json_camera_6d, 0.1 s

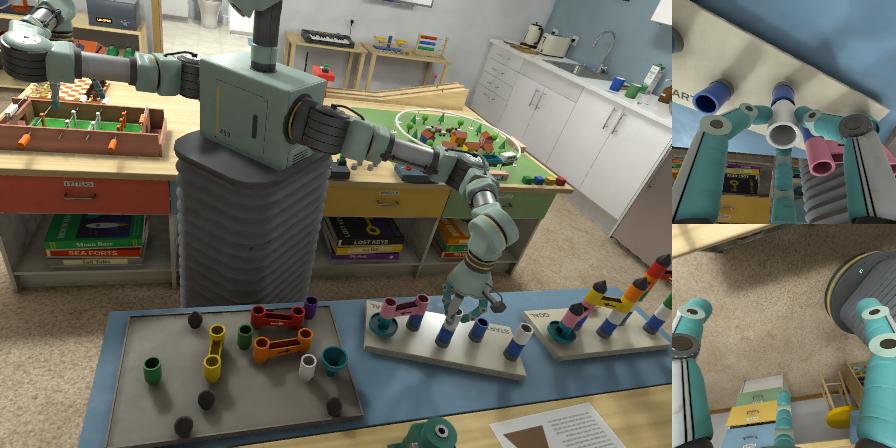R -790 -385 1279, -17 81 55, 85 41 -33, 142, tips 0 -82 147, 71 41 147, -71 41 147. L 269 207 976, -17 82 55, -62 35 -71, 25, tips 0 20 146, 18 -11 146, -18 -11 146. Base. Camera 777, 17 -82 -55
{"right": {"position": [-0.790, -0.385, 1.279], "rotation": [0.499, -0.412, 0.763, 0.849, 0.408, -0.335], "gripper": 0.142, "thumb": [0.000, -0.082, 0.147], "index": [0.071, 0.041, 0.147], "middle": [-0.071, 0.041, 0.147]}, "left": {"position": [0.269, 0.207, 0.976], "rotation": [0.768, 0.459, -0.446, -0.617, 0.347, -0.706], "gripper": 0.025, "thumb": [0.000, 0.020, 0.146], "index": [0.018, -0.011, 0.146], "middle": [-0.018, -0.011, 0.146]}, "base": [0.000, 0.000, 0.000]}

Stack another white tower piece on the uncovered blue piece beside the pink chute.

{"right": {"position": [-0.790, -0.385, 1.279], "rotation": [0.498, -0.411, 0.763, 0.850, 0.407, -0.335], "gripper": 0.142, "thumb": [0.000, -0.082, 0.147], "index": [0.071, 0.041, 0.147], "middle": [-0.071, 0.041, 0.147]}, "left": {"position": [0.266, 0.218, 0.984], "rotation": [0.768, 0.459, -0.446, -0.617, 0.346, -0.706], "gripper": 0.010, "thumb": [0.000, 0.000, 0.135], "index": [-0.007, 0.004, 0.129], "middle": [0.007, 0.004, 0.129]}, "base": [0.000, 0.000, 0.000]}
